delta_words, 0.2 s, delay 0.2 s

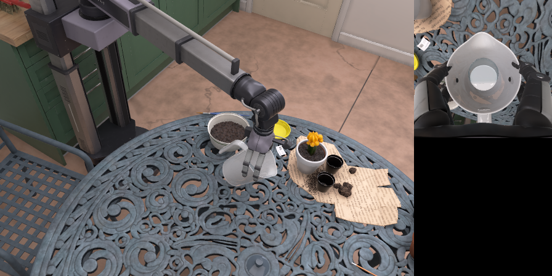R 179 925 725, 0 100 -1, -43 -1 -90, 107, tips 18 -62 147, 18 61 147, -18 60 148, -18 -60 148. Camera 1803, 1 75 66, 100 -2 0

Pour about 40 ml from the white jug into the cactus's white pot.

R right 42 up 3 away 17 tipaway 3 ccw 17 tipleft 9 close 15t499527502i501455498m501454497r501544498
